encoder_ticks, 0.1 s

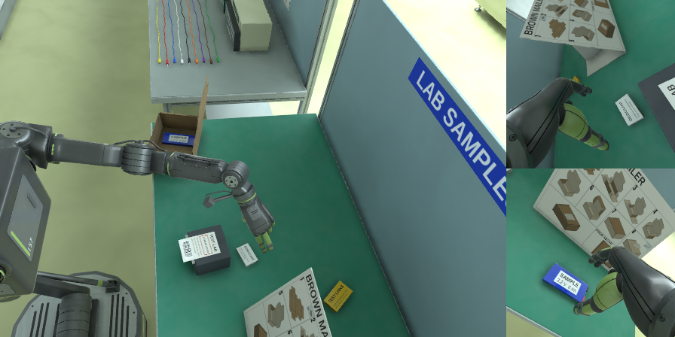R joints 55 86 -58 101 81 -51 10, 474 -455 115, 1 1 -100, 99 12 1, 85, tips 15 -3 124, 24 97 126, 6 96 125, -10 40 66, -21 39 60. L joints 76 -2 -46 34 61 -66 -50, 687 -9 119, 23 10 -97, -35 94 1, 96, tips 15 10 124, 24 -102 126, 6 -104 125, -10 -40 66, -22 -39 59. Torso joints 379. Base. Camera 483 -549 1117, 18 61 -77, 98 -17 10
2674,3023,1393,3195,2971,1471,2163,85,15,-3,124,24,97,126,6,96,125,-10,40,66,-21,39,60,2913,2025,1526,2440,2747,1302,1478,96,15,10,124,24,-102,126,6,-104,125,-10,-40,66,-22,-39,59,379,0,0,2048

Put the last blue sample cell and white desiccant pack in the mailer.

2670,3017,1394,3159,2957,1476,2175,85,15,-3,124,24,97,126,6,96,125,-10,40,66,-21,39,60,2907,2030,1528,2449,2747,1305,1480,96,15,10,123,24,-104,125,6,-103,125,-10,-40,66,-21,-39,59,379,0,0,2048
